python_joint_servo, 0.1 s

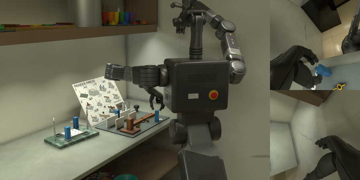R joints 128 14 -84 49 -93 95 -145, 566 -115 1407, 0 0 -100, 100 0 0, 96, tips 15 -12 123, 21 106 124, 4 106 125, -13 107 122, -28 104 102. L joints 86 30 -104 79 127 -62 -80, 452 75 922, 0 0 -100, 42 91 0, 35, tips 15 -22 124, 23 -72 125, 6 -72 125, -10 -40 66, -22 -39 60. Torso joints 348. Base. Camera -1399 559 1515, 96 -18 -24, -18 -98 -1
right.servo_j([2.237, 0.253, -1.466, 0.859, -1.632, 1.657, -2.537])
right.gripper.move(0.096)
right.move_thumb(0.015, -0.012, 0.123)
right.move_index(0.021, 0.106, 0.124)
right.move_middle(0.004, 0.106, 0.125)
right.move_ring(-0.013, 0.107, 0.122)
right.move_little(-0.028, 0.104, 0.102)
left.servo_j([1.507, 0.527, -1.808, 1.387, 2.216, -1.087, -1.391])
left.gripper.move(0.035)
left.move_thumb(0.015, -0.022, 0.124)
left.move_index(0.023, -0.072, 0.125)
left.move_middle(0.006, -0.072, 0.125)
left.move_ring(-0.010, -0.040, 0.066)
left.move_little(-0.022, -0.039, 0.060)
torso.move(0.348)
base.move(0.000, 0.000, 0.000)

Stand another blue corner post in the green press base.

left.servo_j([1.467, 0.514, -1.806, 1.361, 2.200, -1.071, -1.411])
left.gripper.move(0.034)
left.move_thumb(0.015, -0.023, 0.124)
left.move_index(0.023, -0.071, 0.125)
left.move_middle(0.006, -0.071, 0.125)
left.move_ring(-0.010, -0.041, 0.066)
left.move_little(-0.021, -0.039, 0.060)
